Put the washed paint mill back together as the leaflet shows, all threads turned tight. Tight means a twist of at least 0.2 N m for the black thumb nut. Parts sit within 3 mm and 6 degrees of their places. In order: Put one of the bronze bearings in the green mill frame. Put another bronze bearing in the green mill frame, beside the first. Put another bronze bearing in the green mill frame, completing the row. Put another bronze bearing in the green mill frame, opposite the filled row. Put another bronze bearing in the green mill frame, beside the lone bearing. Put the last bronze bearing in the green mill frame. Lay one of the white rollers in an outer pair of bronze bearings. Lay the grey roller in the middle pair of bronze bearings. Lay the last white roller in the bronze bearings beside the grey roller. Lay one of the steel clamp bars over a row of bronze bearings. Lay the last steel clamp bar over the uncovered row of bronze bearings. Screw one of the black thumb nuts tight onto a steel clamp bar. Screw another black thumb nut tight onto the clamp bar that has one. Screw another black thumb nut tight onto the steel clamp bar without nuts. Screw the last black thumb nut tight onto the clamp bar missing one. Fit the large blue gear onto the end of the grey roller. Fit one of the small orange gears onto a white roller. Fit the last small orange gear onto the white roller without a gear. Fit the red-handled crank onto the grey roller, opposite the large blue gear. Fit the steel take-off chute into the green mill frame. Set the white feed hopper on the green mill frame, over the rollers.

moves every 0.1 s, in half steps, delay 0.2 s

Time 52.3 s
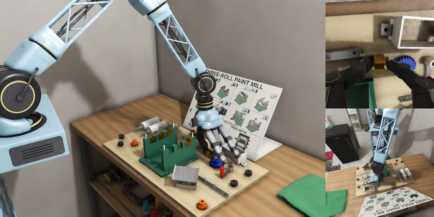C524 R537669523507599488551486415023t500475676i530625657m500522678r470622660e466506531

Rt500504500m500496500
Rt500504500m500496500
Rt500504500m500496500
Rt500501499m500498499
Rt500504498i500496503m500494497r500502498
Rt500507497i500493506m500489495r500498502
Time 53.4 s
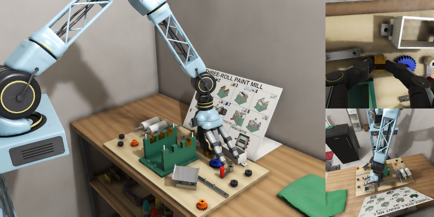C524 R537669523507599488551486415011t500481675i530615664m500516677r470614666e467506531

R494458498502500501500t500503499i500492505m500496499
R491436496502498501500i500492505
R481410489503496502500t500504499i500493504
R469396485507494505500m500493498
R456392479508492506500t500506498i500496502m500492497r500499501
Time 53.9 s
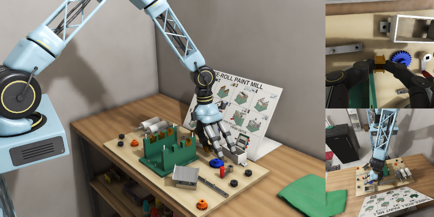C524 R535659522506599489552487416012t500480675i530604672m500516677r470607671e460495527

R445402474507492507500t500507498i500496502m500490497r500498501
R425436467507492507500t500508497i500496502m500489496r500499500
R410476461507492507500t500508497m500488495r500501499
R418508464505492506500i500497501r500498501
R439526472504494505500t500509497m500487495r500495503
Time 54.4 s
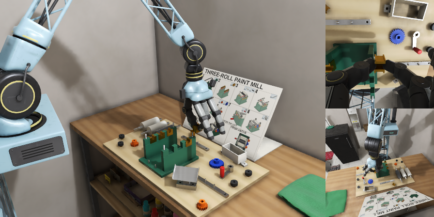C524 R519636516503600496558496419011t500481675i530597675m500516677r470605672e446475510

R460532484
R476526488502500504500
R489516495
R497510498
hold
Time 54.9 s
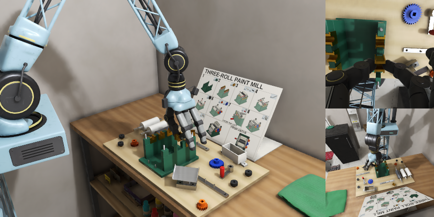C524 R507642510500600499561500421011t500481675i530595676m500515677r470601674e447474506

hold
hold
R500502500492498494500
R499504502487498491500
R497504505490500493500
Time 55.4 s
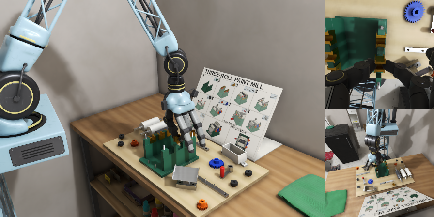C524 R506643510499600500561500421011t500481675i530595676m500515677r470601674e448474506

R497504500495500497500
hold
R500502500
R502504501
R501504498
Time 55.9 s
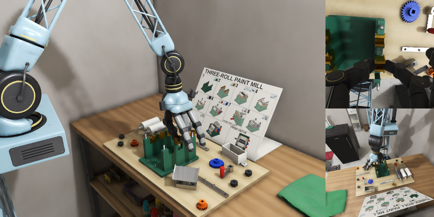C524 R506644510504600493562492422011t500481675i530595676m500516677r470601674e445475513

R500504500
R500504500
R500502500
hold
hold
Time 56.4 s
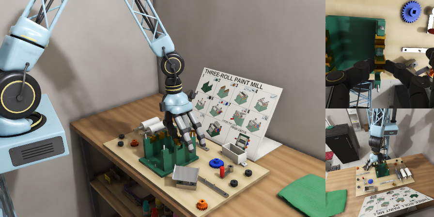C524 R506646510504600493562492422011t500481675i530595676m500516677r470601674e446476513

R500506500
R500512500
R500516500
R500514500
R500514500
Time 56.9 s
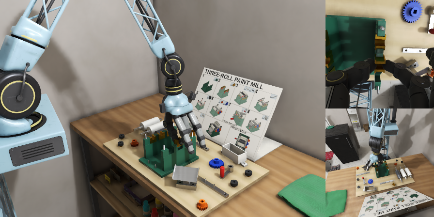C524 R506647510504600493562492422011t500481675i530595676m500516677r470601674e447478514

R500512500
R500510500
R500506500
R498504499
hold
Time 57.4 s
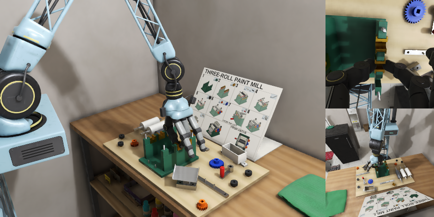C524 R506651510504600493562492422011t500481675i530595676m500516677r470601674e450479515

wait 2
R500500500t500504498m500494498
Rt500499500m500499500
Rm500501500
hold
R500500500t500499500m500501500
Rm500501500
Rt500494500i500502499m500505500r500502499
Rt500492500i500515492m500509500r500512492
Rt500494500i500520489m500507500r500518488
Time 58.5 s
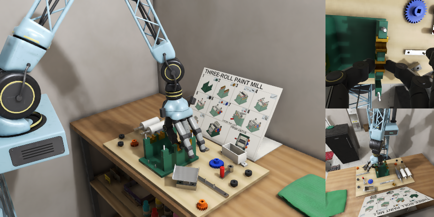C524 R506651510504600493562492422015t500479676i530595676m500518678r470601674e450479514

Ri500520488r500517488
R501498498i500518487m500501500r500514489
R501492498t500503499i500509492m500495499r500507494
R502482501500498500500t500501500i500506495m500499500r500504496
R503468510499488502500t500501500m500498500
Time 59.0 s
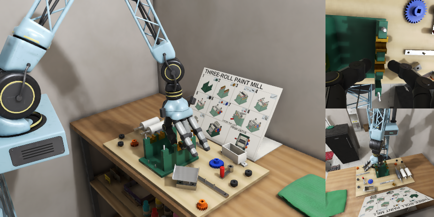C524 R506651510504600493562492422029t500473676i530619662m500526678r470620661e450479514

R505456521499474504500t500504499i500502498m500494498r500499501
R510460534498452506500t500500501i500503497m500499500r500503497
R515470548498430506500t500503499i500501499m500495499r500502498
R518480552500420507500t500499501i500505496m500503502r500504496
R515486548500418507500m500503501r500505496
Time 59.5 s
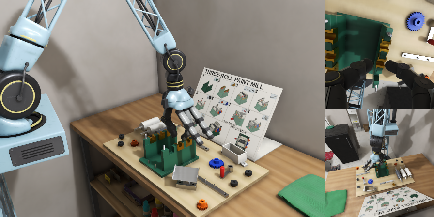C524 R508642516503600493581493442022t500475675i530621661m500521677r470622660e445475511

R515492545502418504500i500503497
R515494545502418504500r500503497
R513494541504420505500
R513496541504420505500
R514500539505418503500
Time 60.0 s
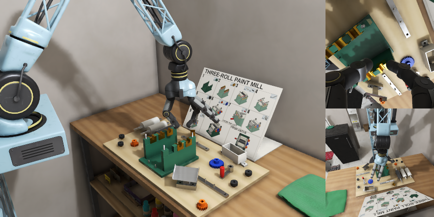C524 R512639527503600495600498509025t500474676i530624657m500523678r470625657e448475506

R514502539502418504500
R512504538502420504500
R512506538503420502500
R513510536502420501500
R513512536501420498500
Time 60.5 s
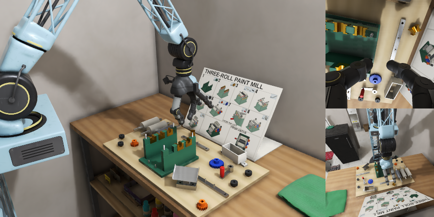C524 R515639539500600499564501577025t500474676i530624657m500523678r470625657e457478500

R511514537501418496500
R509516536503418492500
R510520534505420489500
R510524531508420486500
R508526530513422485500
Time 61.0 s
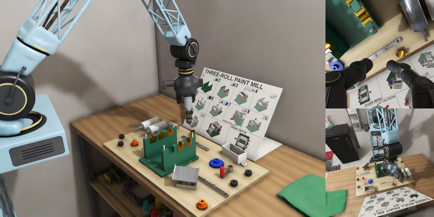C524 R519642549503600501491500600025t500474676i530624657m500523678r470625657e465483497

R508526530516424484500
R510526524520430485500
R507528522524436487500
R507528517527444490500e562550412
R508528516527450492500e566562402
